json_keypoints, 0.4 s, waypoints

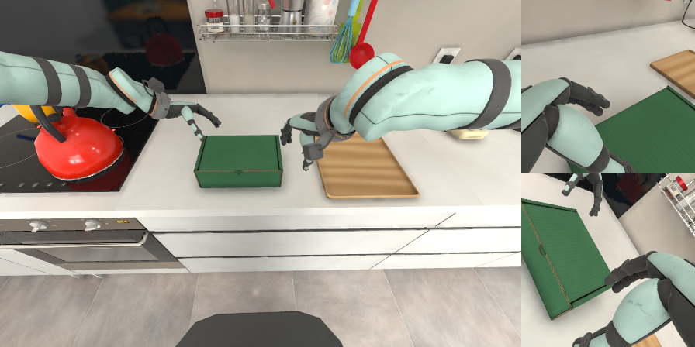R 440 -85 1087, 7 4 -100, 91 41 8, 66, tips 12 0 105, 17 78 105, 3 79 105. L 587 122 1042, -34 -69 -64, -94 29 19, 76, tips 9 5 104, 17 -85 105, 4 -84 105. Base. Head -2 42. Camera 144 -3 1364, 65 -2 -76, -3 -100 0
{"right": {"points": [430.8, -89.4, 1206.4, 400.8, -103.0, 1083.3, 478.6, -67.5, 1090.3], "thumb": [12.4, 0.0, 104.5], "index": [17.5, 78.2, 105.3], "middle": [3.4, 78.6, 105.1]}, "left": {"points": [628.3, 204.8, 1118.8, 542.0, 136.7, 1050.6, 632.3, 108.3, 1032.8], "thumb": [8.8, 4.7, 104.5], "index": [17.5, -84.6, 105.4], "middle": [3.8, -83.9, 105.0]}, "base": [0.0, 0.0, 0.000], "head": [-0.030, 0.728]}

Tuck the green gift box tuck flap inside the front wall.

{"right": {"points": [430.8, -88.6, 1206.1, 400.7, -102.2, 1083.0, 478.8, -66.6, 1090.1], "thumb": [12.6, 0.3, 104.4], "index": [17.4, 78.4, 105.3], "middle": [3.7, 79.4, 105.0]}, "left": {"points": [577.6, 262.2, 1164.7, 504.4, 207.2, 1073.2, 596.9, 178.3, 1068.0], "thumb": [12.9, 5.8, 104.3], "index": [17.4, -84.5, 105.4]}, "base": [0.0, -0.1, 0.000]}
